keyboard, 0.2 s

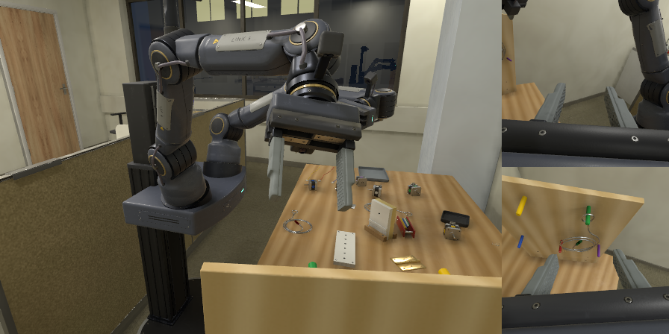R 66 142 321, -11 70 -70, -98 -19 -3, 70. L 183 139 758, -83 12 -54, -55 -15 82, 50. Base. Camera 563, 0 32 95, 100 2 0

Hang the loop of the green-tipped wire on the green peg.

esc
